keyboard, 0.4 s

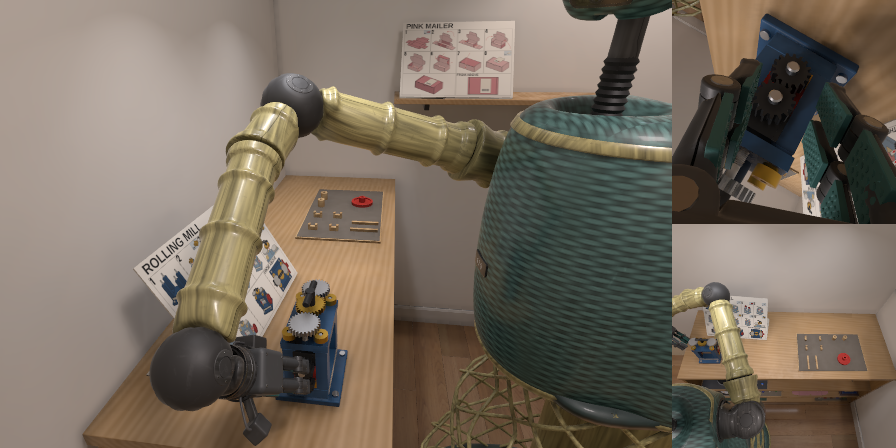R -85 496 453, 33 73 60, -94 29 16, 42. Base. Camera 624, -1 44 90, 100 1 0

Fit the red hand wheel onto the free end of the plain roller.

> a56 r29 w44 k9 e19 j3
